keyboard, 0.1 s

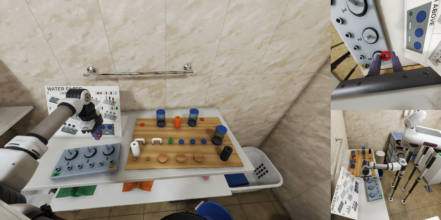R -335 496 415, 1 100 -1, -8 1 100, 28. Base. Head 20 39. Camera 1433, 0 63 78, 100 0 0

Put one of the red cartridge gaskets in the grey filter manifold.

> a22 f1 s10 x8
